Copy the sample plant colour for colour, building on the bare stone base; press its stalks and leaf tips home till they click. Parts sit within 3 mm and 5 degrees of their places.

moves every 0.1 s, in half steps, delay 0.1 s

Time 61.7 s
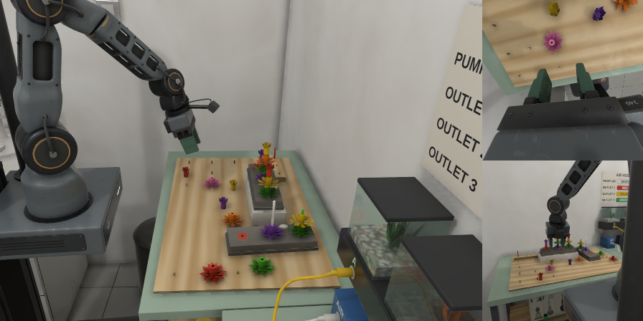C528 R470622500533594502508500400044e405519457

R464580573500480504500
R466578567500482504500
R467566554501484502500
R472548540502488499500
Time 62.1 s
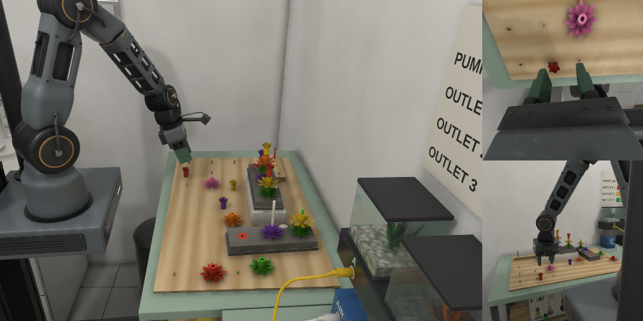C528 R463636512530595505519499402044e411522467

R483526522503492501500
hold
hold
R500500500500500500500
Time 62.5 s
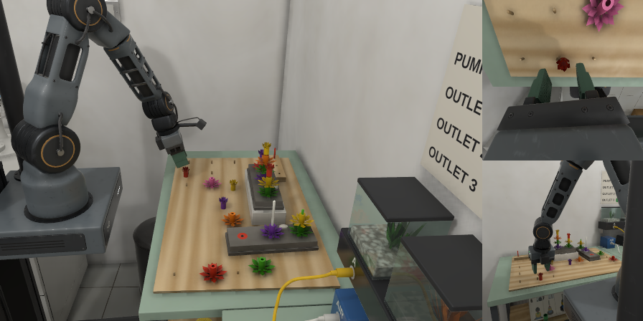C528 R460641516530595508524500403044e414525472

R500500500
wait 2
R514518503500500500492
R525536503
R521544504
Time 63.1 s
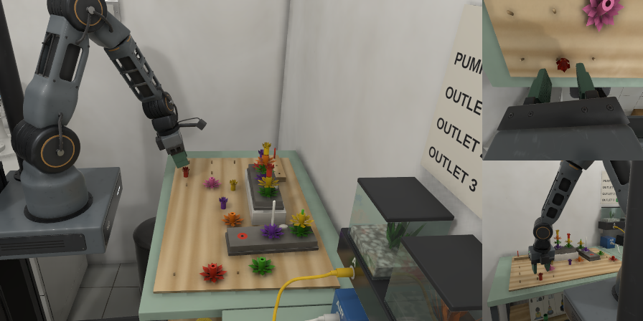C528 R461642516530595508524500403044e415525473

R508534502
R500518500
hold
hold
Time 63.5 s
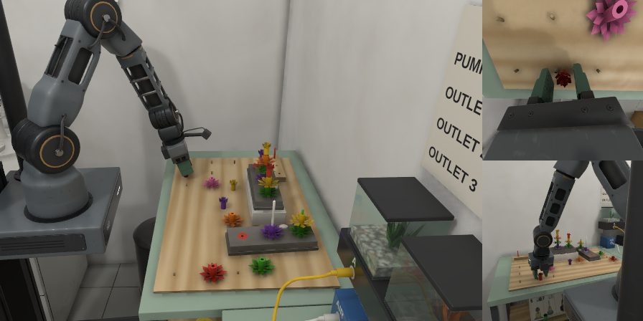C528 R464649517530595508524500403036e420529478

R500500500500500500464
hold
R500500500
hold
